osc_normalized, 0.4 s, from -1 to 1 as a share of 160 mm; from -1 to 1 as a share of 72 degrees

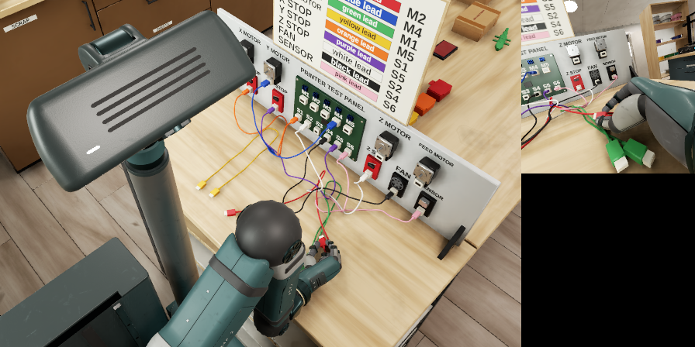R -14 517 13, -58 70 -42, 65 70 30, 3, tips 18 34 124, 16 60 126, 7 44 71. Base. Camera 296 27 1009, -45 42 -78, 69 73 -1

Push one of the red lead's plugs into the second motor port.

[-0.003, -0.002, 0.008, -0.015, 0.013, 0.001, 1.00, 0.000, 0.000, 0.000, 0.000, 0.000, 0.000, 0.002, 0.001, -0.016, -0.001, 0.000, 0.001]
